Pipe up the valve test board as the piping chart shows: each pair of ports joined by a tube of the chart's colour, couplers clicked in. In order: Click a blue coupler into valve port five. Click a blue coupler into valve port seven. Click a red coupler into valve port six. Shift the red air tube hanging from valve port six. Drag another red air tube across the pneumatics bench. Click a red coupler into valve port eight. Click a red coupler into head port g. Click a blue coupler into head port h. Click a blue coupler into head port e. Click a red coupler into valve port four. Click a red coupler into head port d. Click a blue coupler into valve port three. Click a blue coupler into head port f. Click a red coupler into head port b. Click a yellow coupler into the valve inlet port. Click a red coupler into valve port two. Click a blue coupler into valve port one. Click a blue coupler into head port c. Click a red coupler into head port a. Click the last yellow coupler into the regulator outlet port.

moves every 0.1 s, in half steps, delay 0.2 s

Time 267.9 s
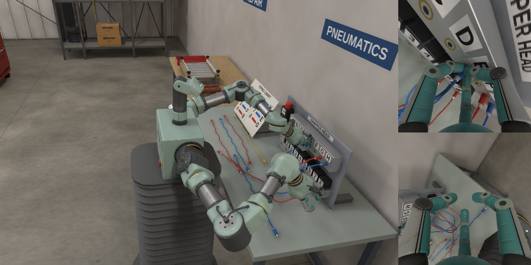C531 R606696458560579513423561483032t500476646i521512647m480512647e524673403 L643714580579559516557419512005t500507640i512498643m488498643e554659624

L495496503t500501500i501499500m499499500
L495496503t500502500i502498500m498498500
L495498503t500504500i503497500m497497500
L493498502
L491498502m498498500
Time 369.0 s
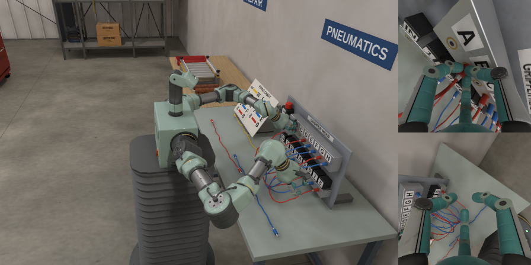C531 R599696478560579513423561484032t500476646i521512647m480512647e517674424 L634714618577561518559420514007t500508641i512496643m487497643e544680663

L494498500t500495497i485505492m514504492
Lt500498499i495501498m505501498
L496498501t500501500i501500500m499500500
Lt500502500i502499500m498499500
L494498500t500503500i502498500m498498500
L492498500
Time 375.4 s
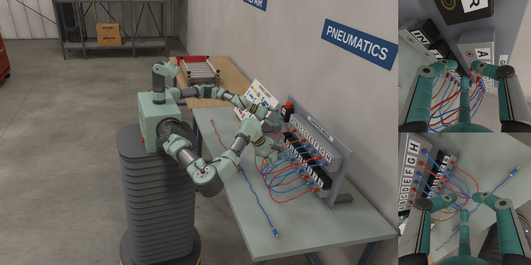C531 R584696519558579518424561477032t500476646i521512647m480512647e508674458 L620712633590534473540410520031t500523646i521488647m480489646e513694696

L508536480518546482500
L499542483521546487500
L489550486524546490500
L481556492525544495500
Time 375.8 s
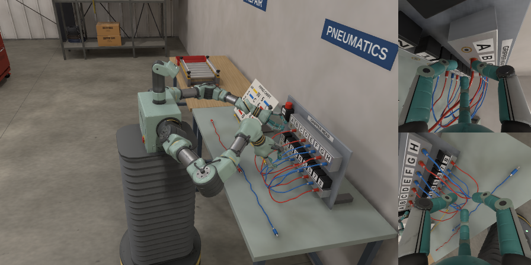C531 R584696519558579518425561477032t500476646i521512647m480512647e508674458 L623718629584529454534406503031t500523646i521488647m480489646e514690694

L473562498526544497500
L466568502525544501500
L458574508526544504500
L452578513527544508500
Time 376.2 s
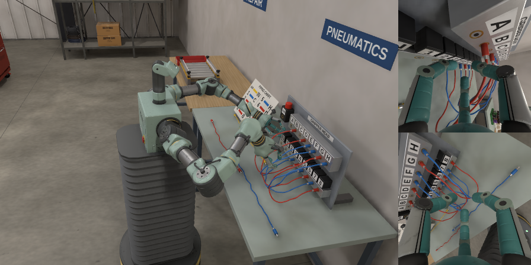C531 R584696519558579518425561477032t500476646i521512647m480512647e508674458 L620726627573533441530406485031t500523646i521488647m480489646e517680690

L447582517528542511500e516502469
L441584524529542515500e511516478
L434586530528540517500e508528488
L431588536528538519500e503538497
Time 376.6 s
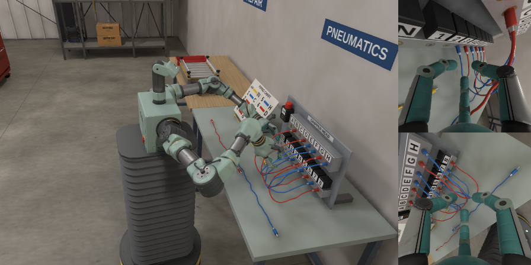C531 R584696519558579518425561477032t500476646i521512647m480512647e508674458 L613739629557544431527410464031t500523646i521488647m480489646e520679686

Re502498501 L436586531524532518500e503546497
L446580526520526517500e502552494
L467568513e503554489
L483552501508508507500e504552487
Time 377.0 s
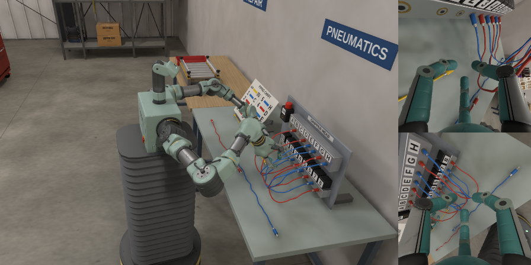C531 R584696520558579518425561477032t500476646i521512647m480512647e508674458 L603754633538559429526419447031t500523646i521488647m480489646e520684686

L493534496
hold
hold
hold
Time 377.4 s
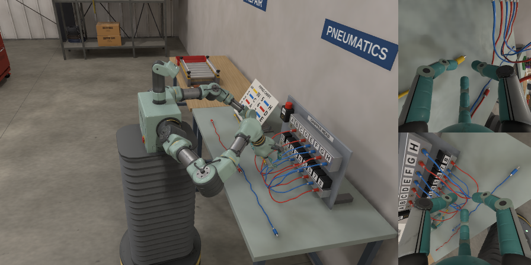C531 R584696519558579518424561477032t500476646i521512647m480512647e508674458 L600762634532564430526423442031t500523646i521488647m480489646e520690685

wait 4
L496496501
hold
hold
hold
L500502492
L504510480e506528481
L510518467498498499500
